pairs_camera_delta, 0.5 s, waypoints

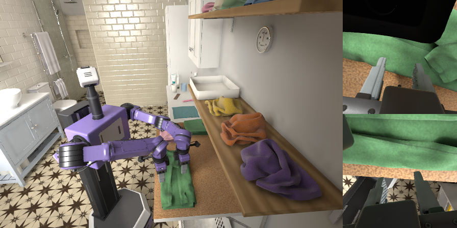R -56 320 910, 1 85 53, 28 51 -81, 46. L 59 291 957, 1 85 53, -27 -51 82, 46. Base. Camera 1647, -3 -88 -47

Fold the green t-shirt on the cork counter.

R: position x=+0 y=+1 z=-1 | L: position x=+0 y=+1 z=-1 rotation rx=+0.0 ry=+0.0 rz=+0.1 | base forward=+75 left=-6 turn_left=-9.8
